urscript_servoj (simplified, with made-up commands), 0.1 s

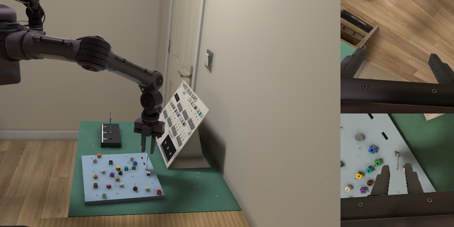R joints 97 60 -123 78 -64 9 -108, 495 -438 109, 0 0 -100, 61 -79 0, 25. L joints 3 122 0 127 -72 27 130, 350 373 320, 0 0 -100, 0 100 0, 110. Torso joints 806. Base. Camera -267 -1477 764, 59 72 -36, 79 -61 8
right: servoj([1.6871, 1.0472, -2.1487, 1.3696, -1.1101, 0.1502, -1.8920])
right: rq_move(197)
left: servoj([0.0576, 2.1219, -0.0005, 2.2191, -1.2615, 0.4680, 2.2772])
left: rq_move(0)
set_torso([0.806])
set_base([0.000, 0.000, 0.0000])

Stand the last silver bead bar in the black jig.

right: servoj([1.6287, 1.0131, -2.1691, 1.3256, -1.0390, 0.1576, -1.8859])
left: servoj([0.0515, 2.1184, -0.0033, 2.2201, -1.2568, 0.4598, 2.2790])
set_torso([0.809])
set_base([0.000, 0.000, -0.0002])
